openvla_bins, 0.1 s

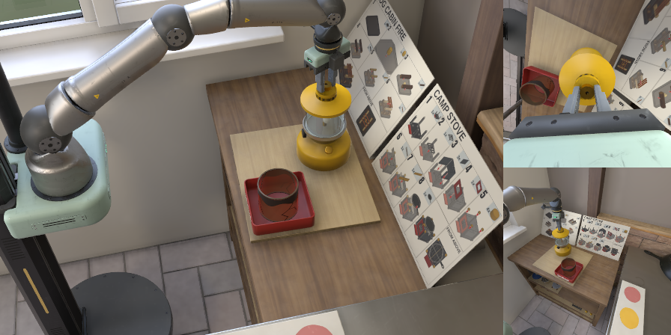R 190 -213 1724, 5 67 74, 80 -47 36, 27. Base. Camera 2209, -5 -67 -74

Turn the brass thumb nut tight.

128 128 128 129 136 137 1 128 128 128
